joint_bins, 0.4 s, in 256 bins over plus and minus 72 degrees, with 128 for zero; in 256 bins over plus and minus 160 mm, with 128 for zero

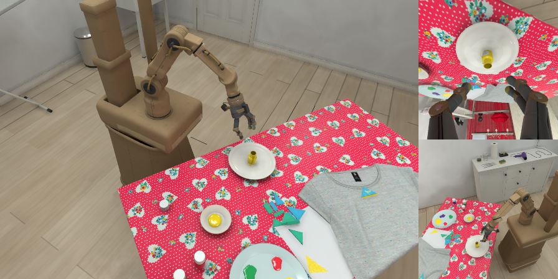R joints -12 22 105 -32 32 -56, 460 46 156, 47 -9 -88, 18 98 0, 55, tips 0 -35 122, 10 34 123, -10 34 123. Torso joints 361. Camera 689 -654 879, -33 59 -73, 86 51 2

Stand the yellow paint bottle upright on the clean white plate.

done
